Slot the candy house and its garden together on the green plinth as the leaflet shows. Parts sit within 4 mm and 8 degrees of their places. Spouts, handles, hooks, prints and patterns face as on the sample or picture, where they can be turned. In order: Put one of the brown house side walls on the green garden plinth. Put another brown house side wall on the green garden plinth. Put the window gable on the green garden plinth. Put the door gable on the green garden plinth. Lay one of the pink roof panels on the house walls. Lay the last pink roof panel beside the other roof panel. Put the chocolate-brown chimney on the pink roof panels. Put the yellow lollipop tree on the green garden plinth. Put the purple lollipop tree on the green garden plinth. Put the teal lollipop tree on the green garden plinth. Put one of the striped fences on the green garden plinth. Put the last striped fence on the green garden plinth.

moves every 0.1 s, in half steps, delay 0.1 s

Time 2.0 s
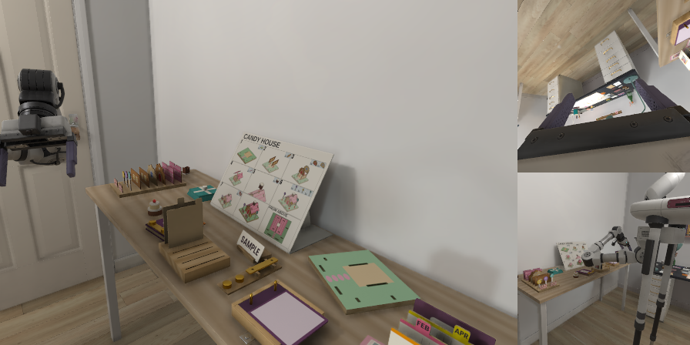C517 R394550392527575440595490530110e337558488

hold
B502499500
B507495500
B514490500
B522484501
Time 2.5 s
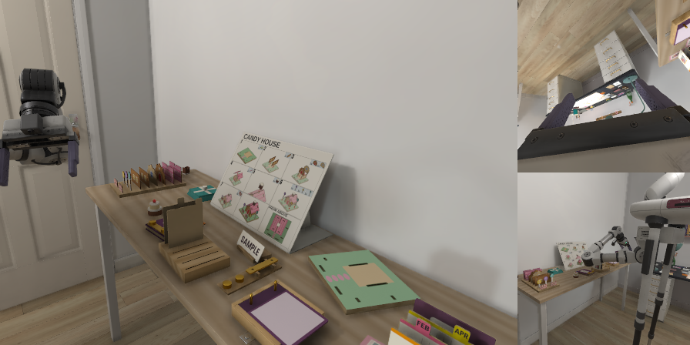C517 R398549392528575440595489530110e341558488

B529479501
B535475501
B540471500
B545468501
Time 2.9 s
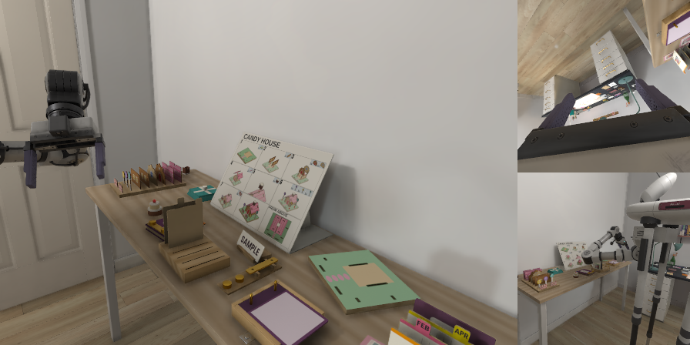C517 R415550390528575440595489530110e358558487

B549465501
B553463501
B555461501
B557459501
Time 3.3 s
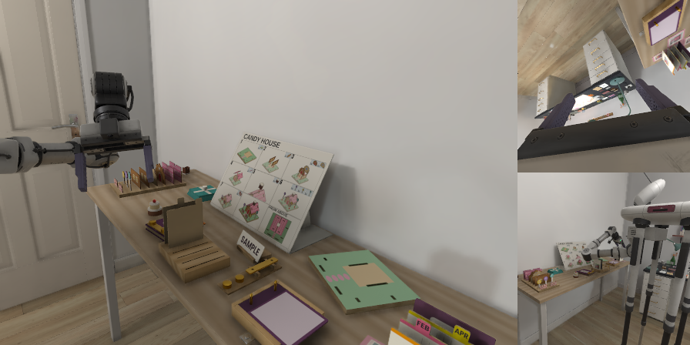C517 R443550388528575440595490531110e385558484

B557459501
B557459501
B556460501
B554462501
